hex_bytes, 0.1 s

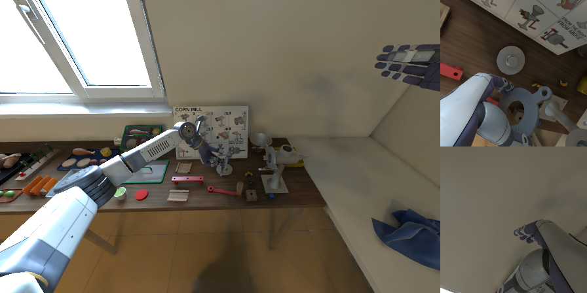R 356 49 358, -79 2 62, 62 4 79, 96, tips 15 -12 123, 21 106 124, 4 106 125, -13 107 122, -28 104 102. L 24 467 465, 91 34 -24, 24 -90 -35, 83, tips 14 1 125, 24 -97 126, 6 -98 125, -10 -42 56, -22 -42 51. Head -2 40. Camera 621, 0 64 76, 100 0 0

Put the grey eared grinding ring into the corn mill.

80080080080080080000080080080080080080080080080080080080080080080080185D87178A8877704AB800800800800800800800800800800800800800800800800800
